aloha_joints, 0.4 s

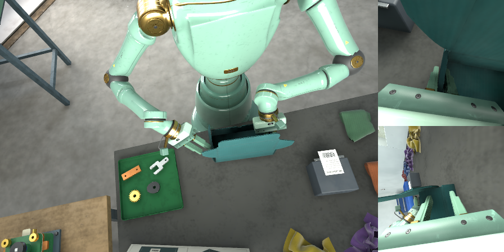R joints 11 47 -16 123 84 -62 63, 453 -182 97, 46 66 -60, -6 -65 -76, 42. L joints 62 28 -91 113 50 -106 116, 470 80 21, 60 2 -80, -8 -99 -9, 13. Torso joints 296. Base. Camera 737 -170 941, -42 -5 -91, 18 97 -14
[1.083, 0.482, -1.580, 1.981, 0.867, -1.843, 2.021, 0.12, 0.190, 0.818, -0.285, 2.143, 1.460, -1.087, 1.104, 0.38, 0.296, 0.000, 0.000, 0.000]

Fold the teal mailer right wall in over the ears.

[1.073, 0.472, -1.595, 1.965, 0.832, -1.858, 2.037, 0.09, 0.248, 0.721, -0.382, 2.145, 1.316, -1.136, 1.202, 0.45, 0.295, 0.000, 0.000, 0.000]
